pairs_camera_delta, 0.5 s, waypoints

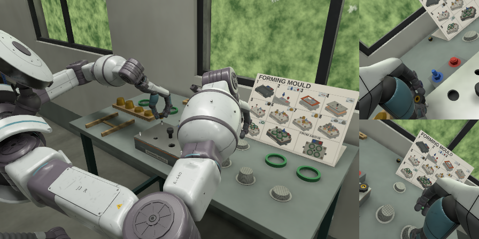R 187 55 956, 3 90 44, 71 -33 62, 41, tips 21 27 153, 34 89 155, 9 89 155. L -87 -24 1277, 3 90 43, -78 29 -55, 19, tips 21 -39 153, 34 -78 154, 9 -79 154. Base. Camera 1511, -3 -90 -44

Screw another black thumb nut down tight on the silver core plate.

R: position x=+0 y=+0 z=+0 grip=+1 thumb thumb_x=+0 thumb_y=+0 thumb_z=+0 index index_x=+0 index_y=+0 index_z=+0 middle middle_x=+0 middle_y=+0 middle_z=+0 | L: position x=+1 y=+6 z=+2 rotation rx=+1.8 ry=-0.2 rz=+0.4 grip=-15 thumb thumb_x=+2 thumb_y=-23 thumb_z=-8 index index_x=-2 index_y=+10 index_z=-3 middle middle_x=-1 middle_y=+13 middle_z=-6 | base forward=+0 left=+0 turn_left=+0.0
